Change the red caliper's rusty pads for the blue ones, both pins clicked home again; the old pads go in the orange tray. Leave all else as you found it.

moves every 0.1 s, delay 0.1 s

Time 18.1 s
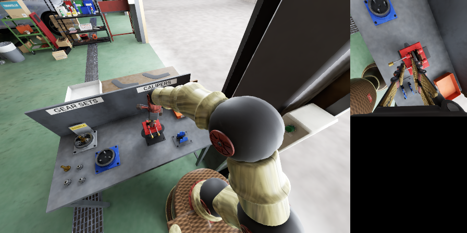C552 R460655361477596514495485599022e527538276

R496494507495484488500
R497495507495484489500
R497495507496486490500
R497498507497489492500
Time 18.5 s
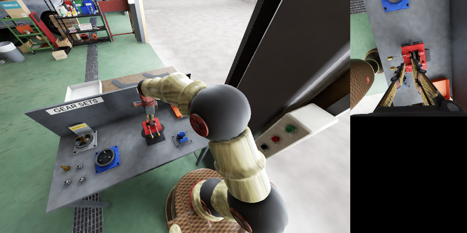C552 R458653364493600503471495596022e519540285

R496506507498494496500
R497513506
R499511504500500500500
R501504502
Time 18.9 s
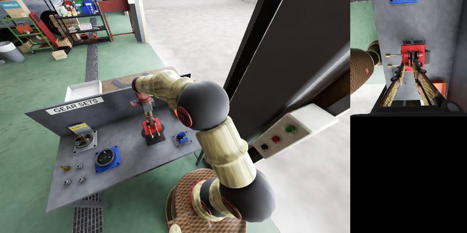C552 R456656368500600499461501592022e514543292

hold
hold
hold
hold
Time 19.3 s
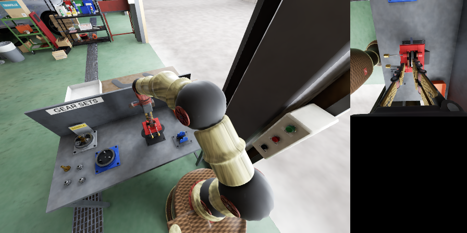C552 R456657368500600500462500592022e513543292

R501509499
R502519498
R503524497
R502519499
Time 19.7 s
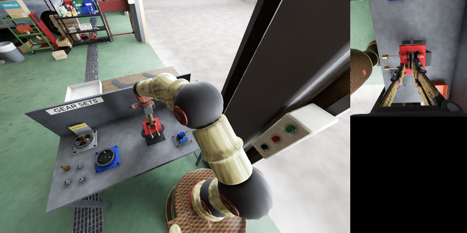C552 R456662368500600500462500592022e512544293

R502510499
hold
R502498499
R502498499500499500478
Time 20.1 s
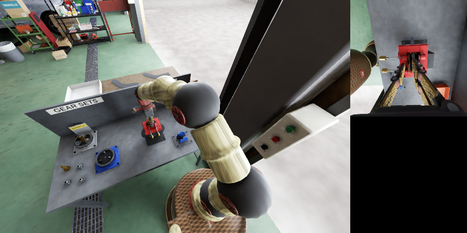C552 R456667368500600500462500592022e511546295

hold
Re500508499
hold
R501498499
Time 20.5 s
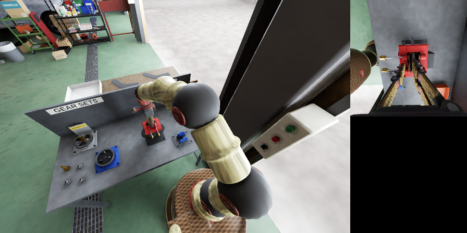C552 R456667368500600500461500592019e512546295

hold
hold
hold
hold
